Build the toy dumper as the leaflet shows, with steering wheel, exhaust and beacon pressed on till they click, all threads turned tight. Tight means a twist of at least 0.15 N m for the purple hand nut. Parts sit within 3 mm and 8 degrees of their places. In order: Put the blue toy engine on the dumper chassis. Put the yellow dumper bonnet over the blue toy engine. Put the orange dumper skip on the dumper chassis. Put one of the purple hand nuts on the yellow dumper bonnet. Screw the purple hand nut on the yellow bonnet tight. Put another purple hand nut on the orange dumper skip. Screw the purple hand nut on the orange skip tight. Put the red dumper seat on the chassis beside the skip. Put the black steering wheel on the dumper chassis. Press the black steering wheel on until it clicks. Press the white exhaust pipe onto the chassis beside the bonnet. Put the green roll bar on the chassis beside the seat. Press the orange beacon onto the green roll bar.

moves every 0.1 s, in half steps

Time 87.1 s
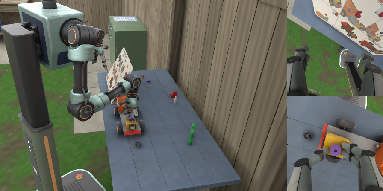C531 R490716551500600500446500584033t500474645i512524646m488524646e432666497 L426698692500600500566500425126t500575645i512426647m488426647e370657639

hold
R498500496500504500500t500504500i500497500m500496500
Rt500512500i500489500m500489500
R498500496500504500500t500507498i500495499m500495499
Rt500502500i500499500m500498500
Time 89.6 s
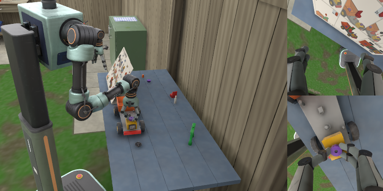C531 R489717552501600501599499484016t500484644i512517645m488516645e431666497 L426698693500600500566500425126t500575645i512426647m488426647e370657639

R498510498500560502500
R500510498500578502500
R500510498500582502500
R498510496500584502500
R498510496500584502500
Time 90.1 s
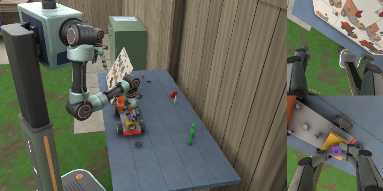C531 R489717552501600500567500425016t500484644i512517645m488517645e431666498 L426698693500600500566500425126t500575645i512426647m488426647e370657639

R498510496500584502500
R498510498500580502500
R498510498502552502500
R498510496502522502500
hold
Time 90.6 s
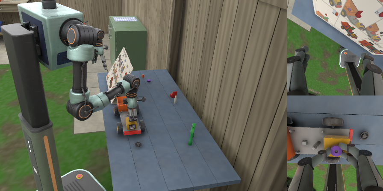C531 R489717552501600501527501404017t500483644i512517645m488517646e431666498 L426698693500600500566500425126t500575645i512426647m488426647e370657639

hold
R496510496
R496508496498498500500t500521490i500483493m500482493
R496504496500492500500t500507497i500494498m500494498
R496500496500488502500t500499500i500501500m500501500
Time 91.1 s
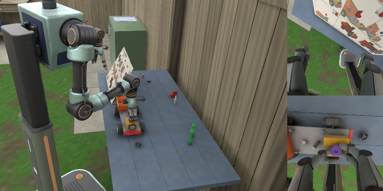C531 R489717552501600500531500405018t500482644i512518645m488518646e431666498 L426698693500600500566500425126t500575645i512426647m488426647e370657639

R496498496500490502500t500498500i500502500m500502500
R496494496500494500500t500498500i500503500m500503500
R491476493500496500500t500497500i500503500m500504500
R481456484500492500500t500497500i500503500
R459448462500482500500i500502500m500503500
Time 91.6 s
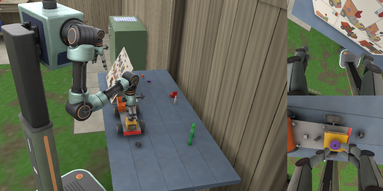C531 R487711550500600500537500407027t500478644i512522646m488522646e430666496 L426698693500600500566500425126t500575645i512426647m488426647e370657639

R435450441500472500500t500497500i500502500m500502500
R419458426500464500500t500497501i500502501m500502501
R417468426500464500500
R432478439500470500500t500498501
R450484457500478500500i500501500m500501500
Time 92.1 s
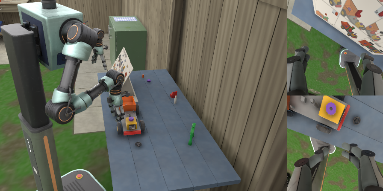C531 R468703534501600500561500421033t500475645i512525647m488524647e416657477 L425698692500600500567500425126t500575645i512426647m488426647e370657639

R476490478500488502500
R493496491
hold
R500500500500500500500
hold
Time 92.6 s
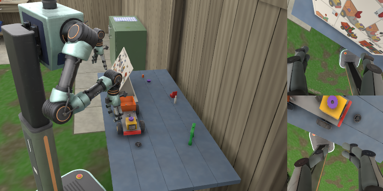C531 R467702532500600500564500423034t500474645i512525646m488525647e414654473 L426698692500600500566500425126t500575645i512426647m488426647e370657639

hold
hold
hold
R498500498
R498502498
hold
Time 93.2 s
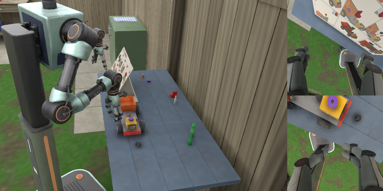C531 R466702532500600500564500423034t500474645i512525646m488525647e414654473 L426698692500600500566500425126t500575645i512426647m488426647e370657639

hold
hold
B501501502
B506506508
B513513517
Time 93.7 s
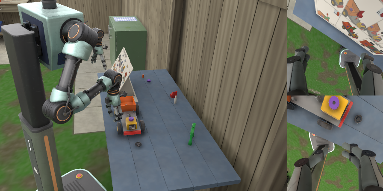C531 R467702534500600501565501424034t500474645i512525646m488525647e414654474 L424697694500600500568501426126t500575645i512426647m488426647e369657640

B521521528
B528527537
B534534545
B539540552
B542545558
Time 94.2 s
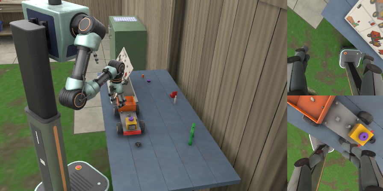C531 R468702570500600500576500435034t500474645i512525646m488525647e424654499 L402698721500600500578501437126t500575645i512426647m488426647e357657657

B545548563
B547550566
B550553570
B550554571
B550554569
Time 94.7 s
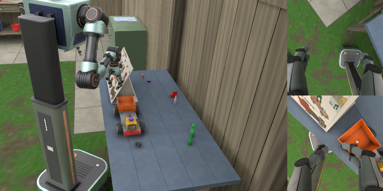C531 R458703625500600500589500455034t500474645i512525646m488525647e433654545 L358698756500600500591500458126t500575645i512426647m488426647e330657682

B549553569
B546550565
B543546560
B540541554
B535535548
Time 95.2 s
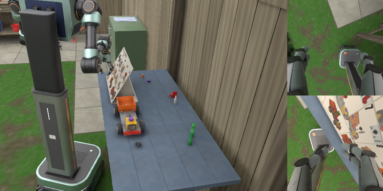C531 R437702671500600500597500475034t500474645i512525646m488525647e430654589 L311698778500600500598500478126t500575645i512426647m488426647e299657701

B528529539
B523523531
B516516522
B509508512
hold
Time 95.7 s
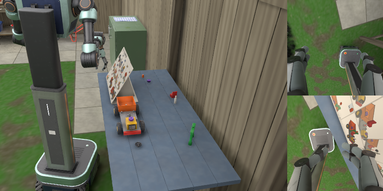C531 R427702688500600500599500483034t500474645i512525646m488525647e426653608 L292698784500600500599500486126t500575645i512426647m488426647e285657706

hold
hold
hold
hold
hold
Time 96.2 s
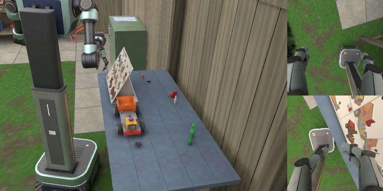C531 R428702687500600500599500483034t500474645i512525646m488525647e426654609 L293698783500600500599500486126t500575645i512426647m488426647e285657706

hold
hold
hold
hold
R512482519500492500500t500497500i500502500m500502500
